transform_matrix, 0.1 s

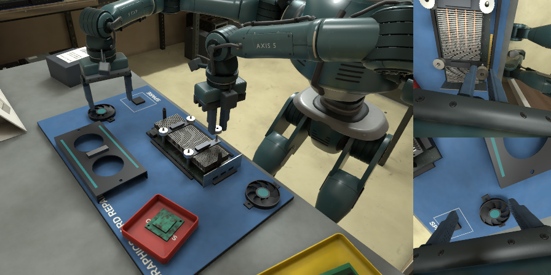R 496 -401 80, 0 1 -100, 97 -24 -1, 94. L 379 -109 96, 0 1 -100, -97 23 0, 21. Base. Camera 833 283 544, -57 -53 -63, -71 70 5
right matrix: 0.241 0.971 -0.004 0.496 0.971 -0.241 0.012 -0.401 0.011 -0.007 -1.000 0.080; gripper: 0.094
left matrix: -0.233 -0.973 0.000 0.379 -0.972 0.233 0.006 -0.109 -0.006 0.002 -1.000 0.096; gripper: 0.021
base: 0.000 0.000 0.000

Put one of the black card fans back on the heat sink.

right matrix: -0.243 0.970 0.003 0.503 0.970 0.243 0.012 -0.432 0.011 0.005 -1.000 0.065
left matrix: -0.233 -0.973 -0.001 0.379 -0.973 0.233 0.007 -0.109 -0.006 0.002 -1.000 0.096; gripper: 0.000
